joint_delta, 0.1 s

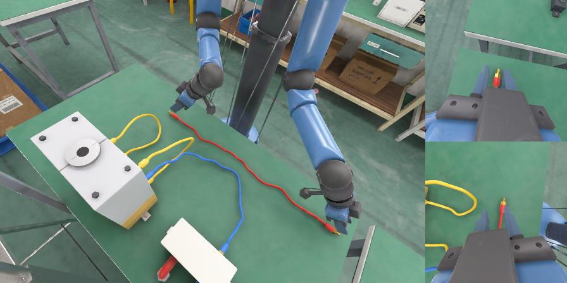R joints -49 13 86 -34 -111 105, 419 -3 104, 24 -52 -82, -91 -41 0, 34. L joints 52 8 84 -31 -65 53, 307 674 63, -10 63 -77, 99 15 0, 30. Torso joints 805. Base. Camera 713 439 663, -42 -35 -84, -72 69 8

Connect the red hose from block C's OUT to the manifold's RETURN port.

R504499500501502497500 L496499502497498503500 B495510483
